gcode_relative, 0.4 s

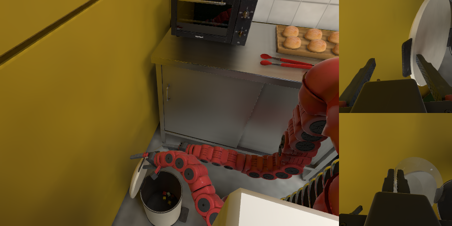R 626 -201 572, 95 -9 -30, -29 6 -95, 6. L 706 -46 624, 79 -1 -61, -61 -3 -79, 80. Camera 406 361 1509, 22 -64 -74, -95 -31 -1

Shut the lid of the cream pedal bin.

T1 G91 G1 X18.7 Y-43.6 Z60.1 A-12.8 B7.5 C-3.0 S0.2
T2 G91 G1 X2.9 Y-1.1 Z-36.2 A0.0 B0.2 C-1.6 S80.0
